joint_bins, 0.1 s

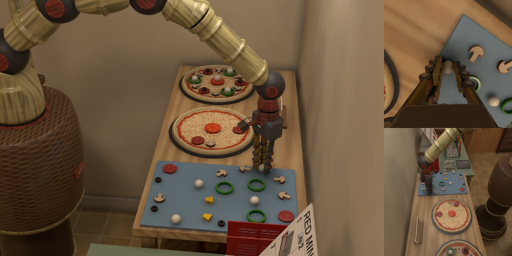R joints -11 49 25 61 0 45 -29, 746 138 37, 0 0 -100, 64 -77 0, 24. Torso joints 335. Base. Camera 827 -1168 1042, -19 81 -56, 97 22 0

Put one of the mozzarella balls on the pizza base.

125 122 128 132 128 129 131 46 128 128 128 128
